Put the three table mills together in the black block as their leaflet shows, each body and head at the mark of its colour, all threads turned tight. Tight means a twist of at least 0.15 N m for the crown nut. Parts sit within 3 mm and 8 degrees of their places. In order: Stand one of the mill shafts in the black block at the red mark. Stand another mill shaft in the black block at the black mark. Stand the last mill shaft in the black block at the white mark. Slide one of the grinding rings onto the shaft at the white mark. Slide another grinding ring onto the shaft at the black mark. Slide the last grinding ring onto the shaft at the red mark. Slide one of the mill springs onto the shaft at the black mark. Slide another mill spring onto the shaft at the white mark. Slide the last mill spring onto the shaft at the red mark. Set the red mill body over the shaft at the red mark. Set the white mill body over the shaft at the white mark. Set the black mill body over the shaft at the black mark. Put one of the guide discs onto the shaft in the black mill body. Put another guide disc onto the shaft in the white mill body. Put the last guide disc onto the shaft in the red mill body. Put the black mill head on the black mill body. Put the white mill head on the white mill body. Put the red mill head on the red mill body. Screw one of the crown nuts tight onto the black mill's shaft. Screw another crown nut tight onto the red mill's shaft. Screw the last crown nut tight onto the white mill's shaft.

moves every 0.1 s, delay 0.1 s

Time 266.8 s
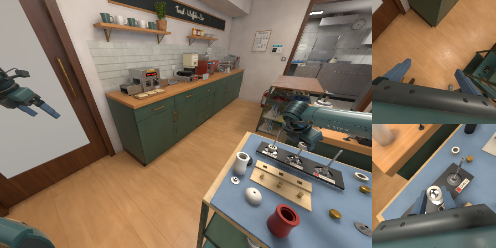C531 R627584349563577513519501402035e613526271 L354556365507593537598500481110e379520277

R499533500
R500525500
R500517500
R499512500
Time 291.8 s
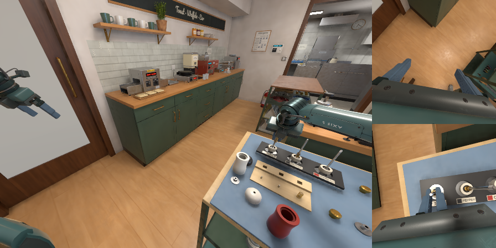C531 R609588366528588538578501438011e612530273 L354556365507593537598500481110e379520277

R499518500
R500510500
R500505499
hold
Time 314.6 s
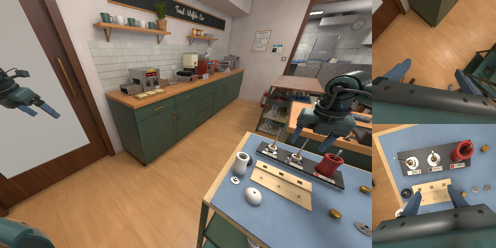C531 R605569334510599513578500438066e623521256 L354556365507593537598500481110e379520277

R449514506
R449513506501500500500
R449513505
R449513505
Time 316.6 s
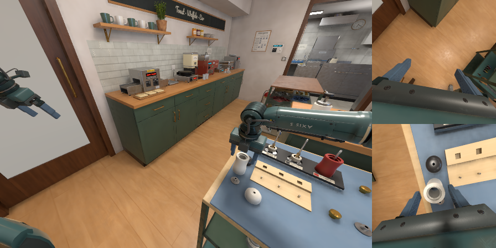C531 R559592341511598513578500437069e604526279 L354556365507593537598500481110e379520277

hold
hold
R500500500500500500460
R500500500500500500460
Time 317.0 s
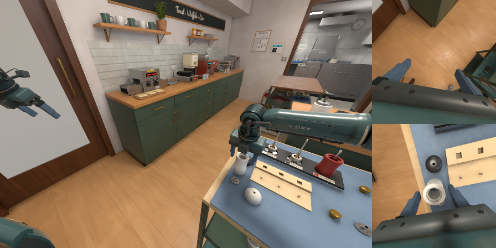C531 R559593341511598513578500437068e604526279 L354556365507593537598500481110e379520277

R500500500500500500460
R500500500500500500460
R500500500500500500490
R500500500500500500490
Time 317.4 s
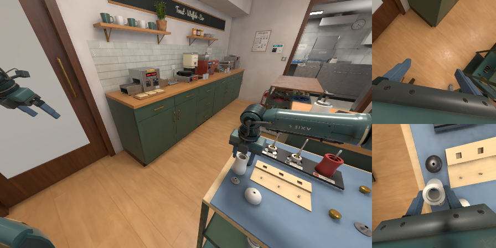C531 R559593341511598513578500437049e604526279 L354556365507593537598500481110e379520277

R500500500500500500490
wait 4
R501491501
R504481502
R513470506
R523465509
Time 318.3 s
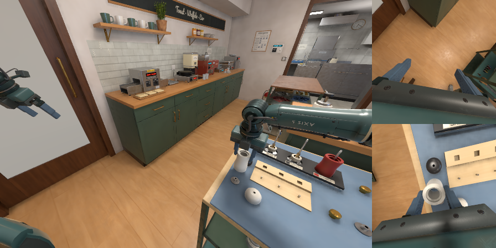C531 R560588341511598513578500438049e604525279 L354556365507593537598500481110e379520277

R531463513
R535466516
R538469517
R540471517
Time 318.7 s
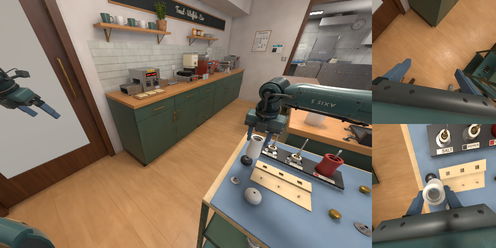C531 R574573347511599513578500438049e606520275 L354556365507593537598500481110e379520277

R541473517
R541474518
R541475518
R538476517
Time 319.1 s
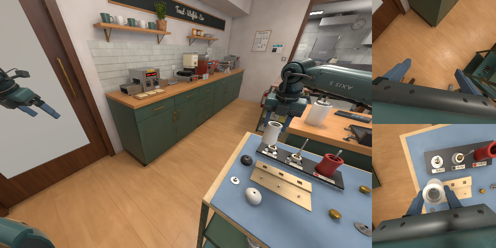C531 R591561354510599513578500438049e606518275 L354556365507593537598500481110e379520277

R531481513
R521487509
R510494505
hold
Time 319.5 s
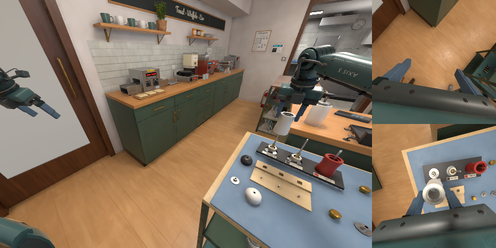C531 R603554359510599513578500438049e601516278 L354556365507593537598500481110e379520277

R500500500
hold
R501500501
R505501506
R508501512
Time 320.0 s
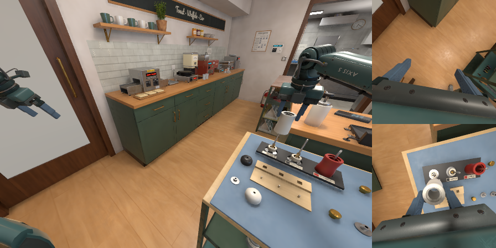C531 R603554359511598513578500438049e600516278 L354556365507593537598500481110e379520277

R510501515501500501500
R510502514
R507508508
R502517503
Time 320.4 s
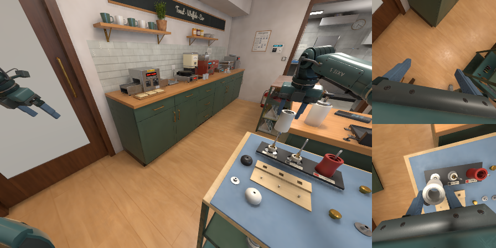C531 R607555365509599514578501438049e592518284 L354556365507593537598500481110e379520277

R501529500
R501538499
R501539499501500502500
R501536498502500503500
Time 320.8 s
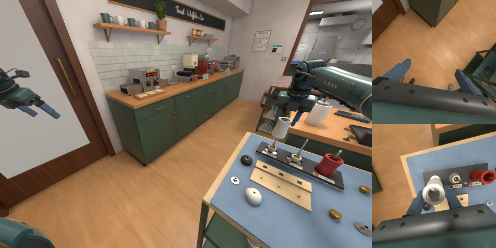C531 R608566365510598514578501438049e596523283 L354556365507593537598500481110e379520277

R502529498503500504500
R502520498503500504500
R501510499
hold
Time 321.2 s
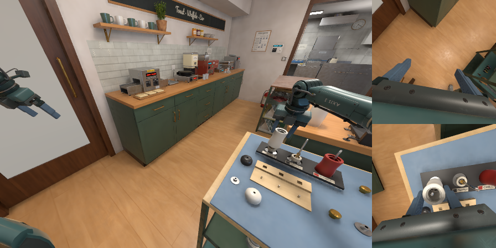C531 R609579365505598518578507438049e604529280 L354556365507593537598500481110e379520277

R499500500
hold
hold
R502502498501500502500
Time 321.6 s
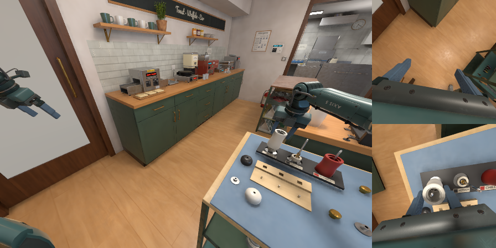C531 R609580365505598518578508438049e604529279 L354556365507593537598500481110e379520277

R503504497502500503500
R503504498502500503500
R501503499
R499502500
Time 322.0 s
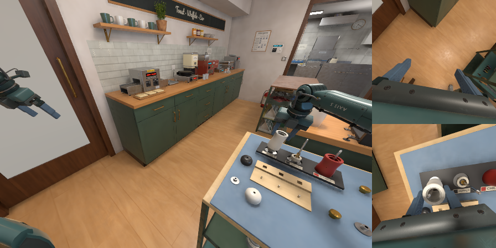C531 R610581364502598520577512438049e607530278 L354556365507593537598500481110e379520277

R499501501501500501500
R499500501
R499500501501500502500
R498500501
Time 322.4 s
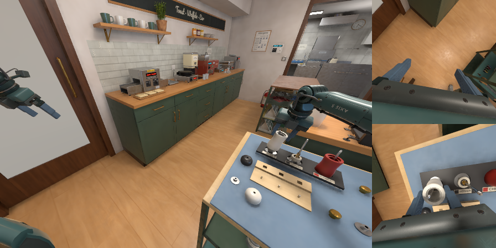C531 R609582364500598521577513438049e607531277 L354556365507593537598500481110e379520277

R498501501
R497501502499499499500
R498502502498499497500
R498503502497500495500
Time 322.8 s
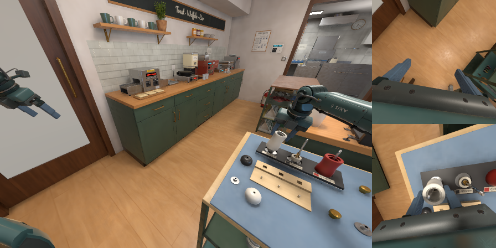C531 R609582364500598521578513438049e607531278 L354556365507593537598500481110e379520278

R498503502496501495500
R498502501497500496500
hold
R500500500500500500500
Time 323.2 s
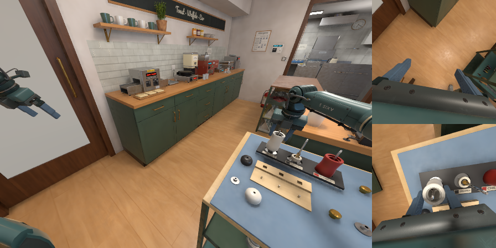C531 R608583365507598516578505438049e602531281 L354556365507593537598500481110e379520277

hold
hold
R500504500499500499500
R500508501498500498500
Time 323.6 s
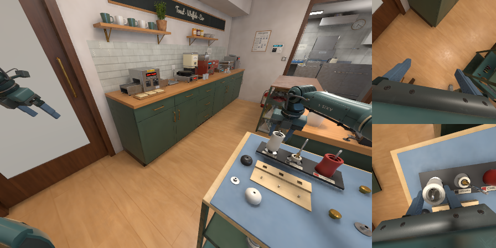C531 R608583365507598516578504438049e602531281 L354556365507593537598500481110e379520277

R500509501
R500508501499500499500
R501506500
R500505500500500499500
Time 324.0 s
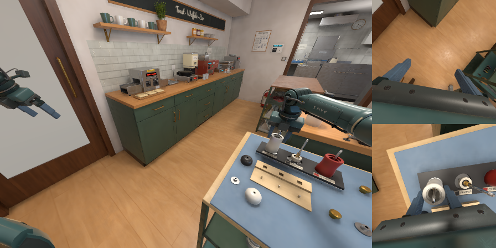C531 R608587365509599514578502438049e600532283 L354556365507593537598500481110e379520277

hold
hold
hold
R500502500
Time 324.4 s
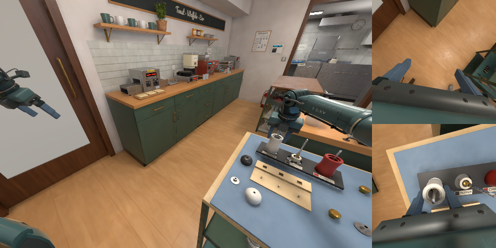C531 R608587366510599514578501438049e600533283 L354556365507593537598500481110e380520278

R500499500
R500495500
R500493500
R500494500
hold
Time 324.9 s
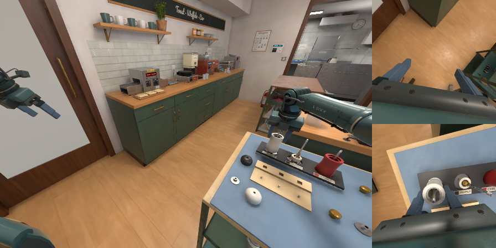C531 R608586365510599514578501438049e600532283 L354556365507593537598500481110e379520277

hold
hold
R501501499501500502500
R501502499502500503500
R502503499503500503500
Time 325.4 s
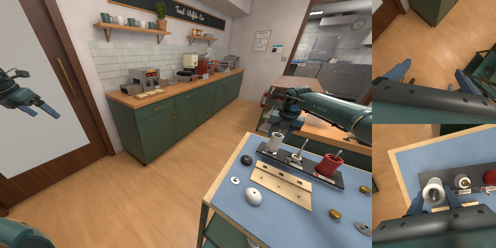C531 R608585365509599514578502438049e601532282 L354556365507593537598500481110e379520277

R501503499503500503500
R500503499
R500503500501500501500
R500503500
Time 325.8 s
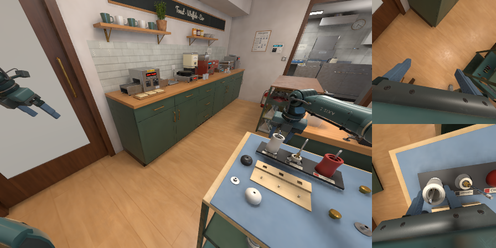C531 R609587365505598518578507438049e604533280 L354556365507593537598500481110e379520277

R501502499
hold
R501500499
R500501500499500499500
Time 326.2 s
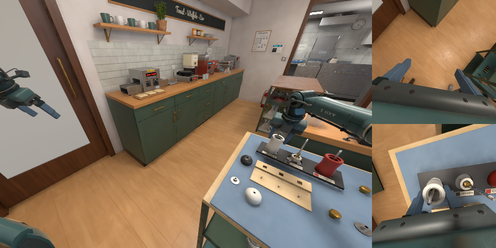C531 R609587365505598518578508438049e605533280 L354556365507593537598500481110e379520277

R499501501498500498500
R498502502497500497500
R498501502497500496500
R498501501498500497500
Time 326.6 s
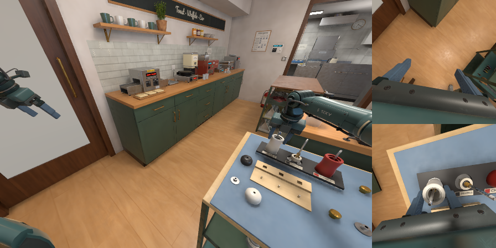C531 R608588365507599516578504438049e602533281 L354556365507593537598500481110e379520277

hold
R500500500
hold
hold
R500501500
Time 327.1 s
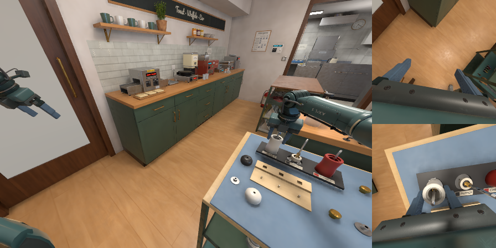C531 R608588365510599514578501438049e600533283 L354556365507593537598500481110e379520277

R500503500
hold
hold
hold
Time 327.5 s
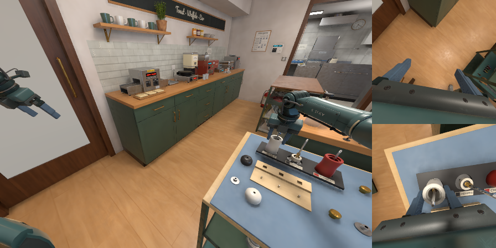C531 R608589365510599514578501438049e600533283 L354556365507593537598500481110e379520277

hold
R500501500500500500513 L500498500500502500493
R500499500 L501495501500503500486
R499492499 L501494501500504500500
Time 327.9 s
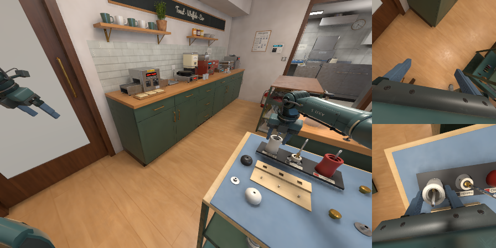C531 R608589365510599514578501438058e601533283 L354555365508593537598500480104e380520278

R498481497 L501495500500504500500e502502505
R497467492e506480494 L500497500
R496457488500499500500
R495453482
